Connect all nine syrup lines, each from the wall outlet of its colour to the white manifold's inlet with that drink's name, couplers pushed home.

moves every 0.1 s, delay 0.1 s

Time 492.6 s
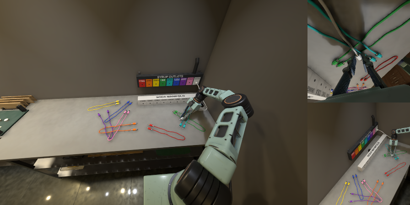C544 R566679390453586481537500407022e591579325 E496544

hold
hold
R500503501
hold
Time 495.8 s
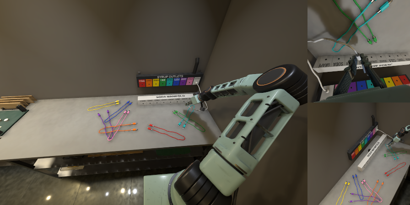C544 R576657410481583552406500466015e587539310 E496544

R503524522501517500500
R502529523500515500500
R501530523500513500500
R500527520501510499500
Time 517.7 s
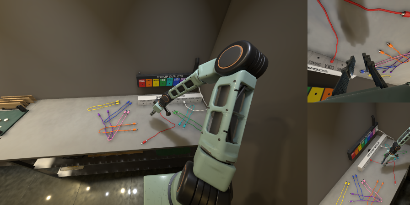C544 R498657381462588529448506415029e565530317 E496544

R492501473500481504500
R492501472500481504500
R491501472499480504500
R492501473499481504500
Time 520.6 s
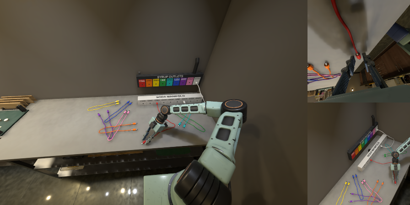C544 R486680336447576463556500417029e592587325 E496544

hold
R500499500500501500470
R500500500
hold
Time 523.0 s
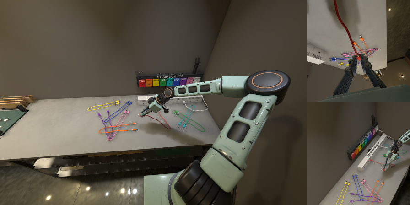C544 R481638371438577515476500403014e585542314 E496544

R495494539500520500500
R494497541501519500500
R495498543501520500500
R495498542501520499500
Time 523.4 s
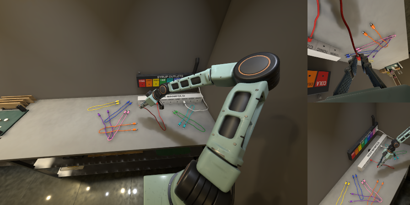C544 R478637388445577532449499414014e567531317 E496544

R495498542501519499500
R495497542501519499500
R496497542500520500500
R496496541500520500500
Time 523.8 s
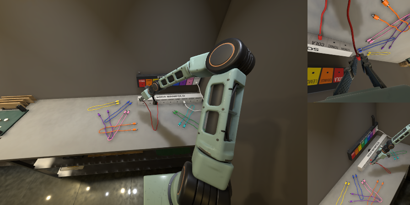C544 R476636406456577546427499432014e545526320 E496544

R495496542501520499500
R495496542501520499500
R495496541501520499500
R496497542500520499500
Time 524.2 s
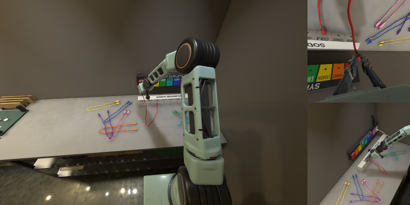C544 R474635425472577557410499456014e522527322 E496544

R496500542500519499500
R496509540501518499500
R497516537501517500500e465538516
R497519529501512500500
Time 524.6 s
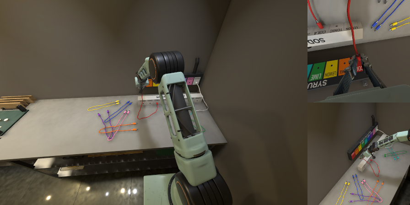C544 R472636442488577562402499482014e505540327 E496544

R500518520500508499500
R501512510500504499500
hold
hold
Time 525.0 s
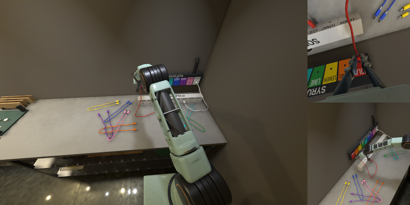C544 R471642450495577563400500493014e501548330 E496544

hold
hold
hold
R501501500
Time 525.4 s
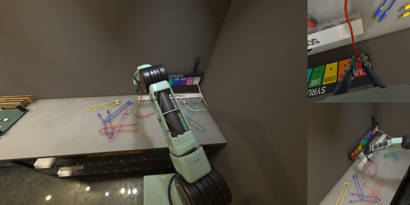C544 R471642450495577563400500493014e500548330 E496544

R501501501
hold
hold
hold
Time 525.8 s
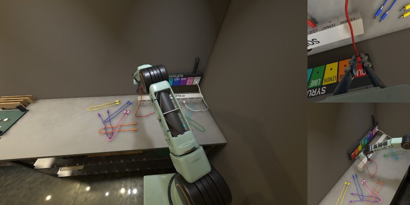C544 R471642450495577563400500493014e501548331 E496544

R502501508499501500500
R504501516
R503502516
R502500511
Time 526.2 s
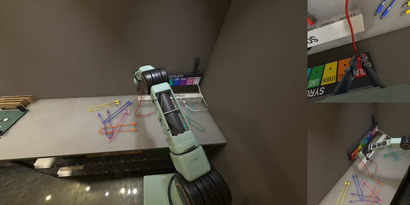C544 R473643455496578562400500494014e502553334 E496544

R499499509
R499500509
R500501507501500500500
hold
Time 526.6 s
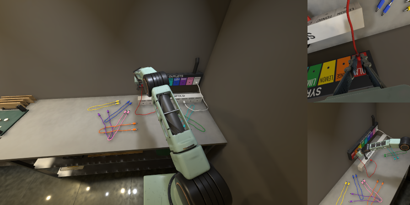C544 R472642458496578562400500493014e503557336 E496544

hold
hold
R499498509
R499497514
R499497515
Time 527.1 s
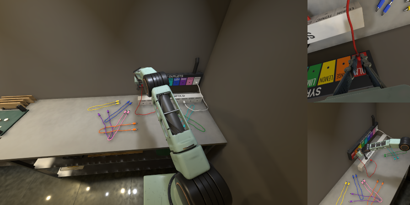C544 R472642459496578562400500494014e503559337 E496544

R499496516503500501500
R498496519505500501500
R498496520
hold
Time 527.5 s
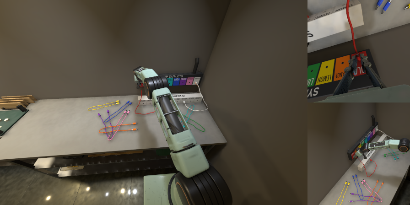C544 R472642461497579561400500494014e503563339 E496544

R499496517506500501500
hold
hold
R499497516504500500500
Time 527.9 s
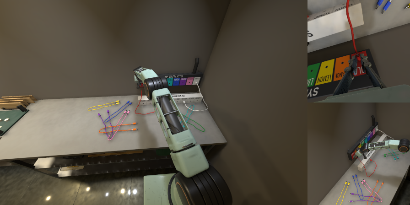C544 R472642461497579561400500494014e503563339 E496544

R499499514503500500500
R499499509502500501500
R500500504501500501500
R500500501500500500500
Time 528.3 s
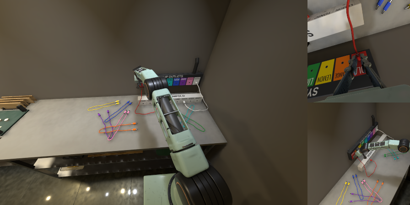C544 R472642460497580560400500494014e503562338 E496544

R500500499
hold
hold
R500500499499500500515
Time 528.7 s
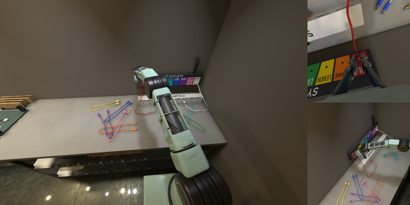C544 R472642460497580560400500494014e503562338 E496544

hold
hold
R500500499
R500499498
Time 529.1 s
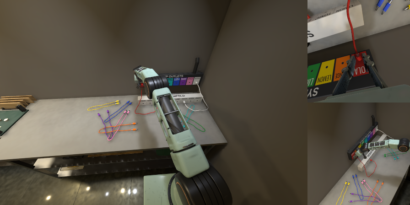C544 R472642459497580559400500494029e503562338 E496544

R501491491500498500500
R503482482500495500500
R510479474499489500500
R517484470499485500500
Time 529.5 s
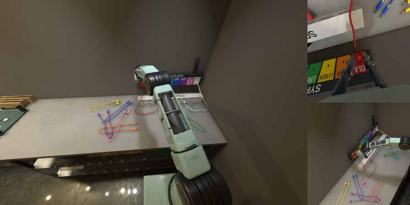C544 R473637454493580559401500488029e508548334 E496544

R523491472499482500500
R525496474498481499500
R527499477498481499500
R526501478498481500500
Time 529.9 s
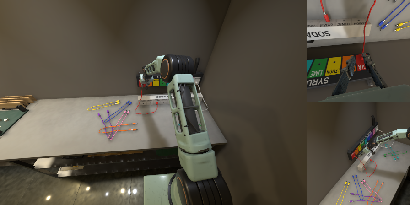C544 R483633442479581555407501463029e528536330 E496544

R527502478498481500500
R527503478498481500500
R527504477498480500500
R527505477498480499500
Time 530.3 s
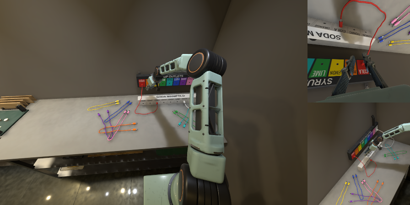C544 R494634432465582546421501439029e552536328 E496544

R527506478498481499500
R526507478499481500500
R527508478499481500500
R527508477499481500500
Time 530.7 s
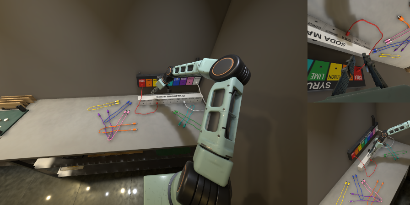C544 R505636423455583534442501419029e570542325 E496544

R526509477499481499500
R526509478499481499500
R526509478498481499500
R526509478498481499500
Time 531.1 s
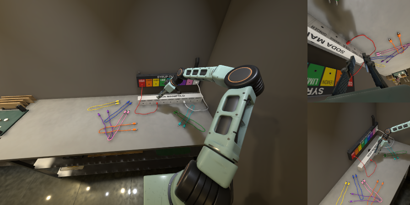C544 R517639413448583519467501406029e581550322 E496544

R526509478499481499500
R526509478500481499500e517517496
R526508478499481499500
R526509478499482499500
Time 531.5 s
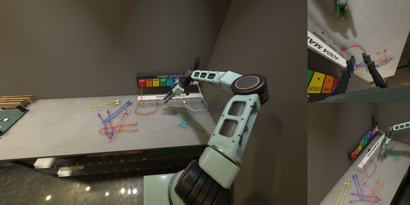C544 R528643403446584503495501400029e588557320 E496544

R525510478499482499500
R525511478499481499500
R526511479500481499500
R526512479500481499500
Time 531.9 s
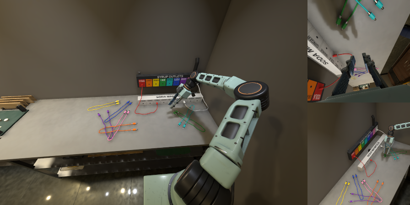C544 R540648394448585488523500403029e592562320 E496544

R525513479500481499500
R524514479500482499500
R525514479499482498500
R526515480500481498500
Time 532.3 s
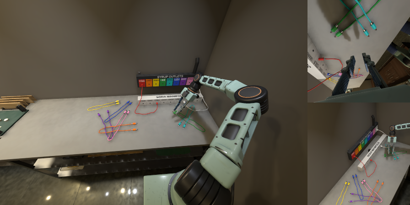C544 R551654384454585475549501413029e594566319 E496544

R524516480500481499500
R524516480500481499500
R523516481500482499500
R521516483500483499500e504509499
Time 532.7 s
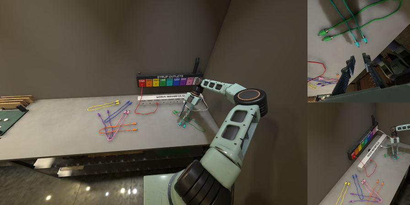C544 R561660376464586464571500430029e595569319 E496544

R515516488500487499500
R508514494500491499500
R503509498
R500503499500498500500
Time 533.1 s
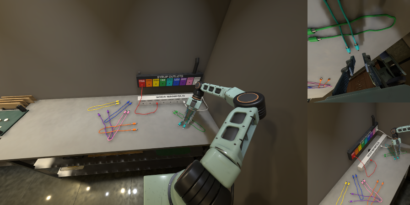C544 R567667371472586459583500443029e596572320 E496544

hold
hold
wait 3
R500499500
hold
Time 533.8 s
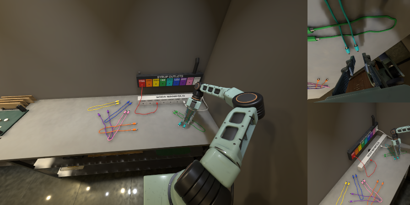C544 R567667371472586458583500444029e596572320 E496544

hold
hold
R500512501500501500500
R500523502
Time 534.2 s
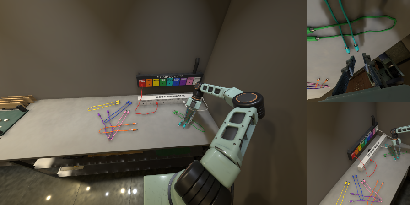C544 R567669371472587459583500444029e596573320 E496544

R500527502500501500500
R500522502
R500518500
R500515500
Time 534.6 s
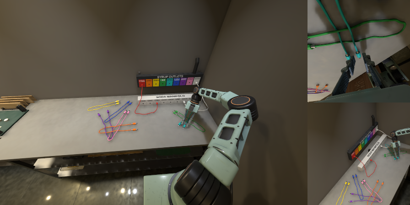C544 R567679371471586459582500443029e595579322 E496544

R500508500
hold
hold
R500500500500501500470
hold
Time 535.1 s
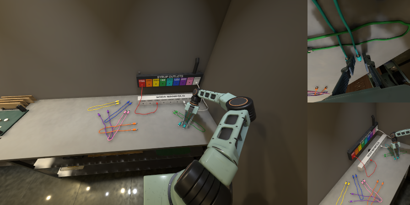C544 R567681371471586459582500443029e595580322 E496544

R500500500500500500500
hold
hold
hold
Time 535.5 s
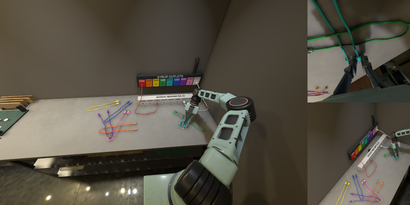C544 R567681371471586459582500443015e595580322 E496544

hold
hold
hold
hold
R500487500500501500500
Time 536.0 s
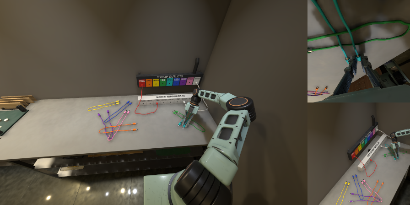C544 R567681371471586459582500443014e595580322 E496544

R500472500500503500500e506485491
R502458502502507499500
R504451504502511498500
R505447506503514497500
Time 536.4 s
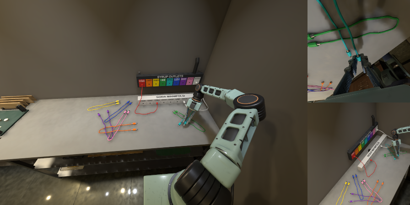C544 R568665373469588464576500435014e597569317 E496544

R505446508503515497500
R506447508504515496500
R506447509504516496500e499466480
R506446509503516495500e496468482
